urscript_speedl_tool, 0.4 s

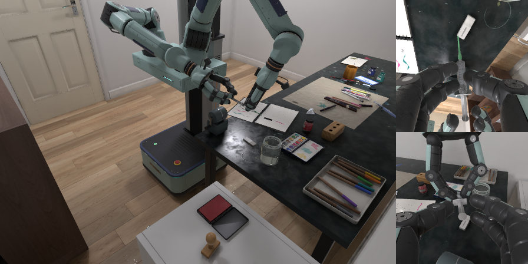R 124 488 922, 81 40 -43, -49 8 -87, 24, tips 0 -24 177, 15 21 178, -15 25 178. L 205 518 889, -33 94 11, -38 -3 -92, 6, tips 0 14 176, 15 -15 178, -15 -15 178. Camera 1443, -1 59 81, 100 1 0

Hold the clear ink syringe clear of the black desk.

speedl(in_tool([0.000, 0.002, -0.017, 0.00, 0.00, 0.00]), a=5) # right
rq_move(212) # right
set_thumb([0.000, 0.000, 0.000]) # right
set_index([0.000, 0.000, 0.000]) # right
set_middle([0.000, -0.006, 0.000]) # right
speedl(in_tool([0.000, 0.000, 0.000, 0.00, 0.00, 0.00]), a=5) # left
rq_move(255) # left
set_thumb([0.000, 0.000, 0.000]) # left
set_index([0.000, 0.000, 0.000]) # left
set_middle([0.000, 0.000, 0.000]) # left
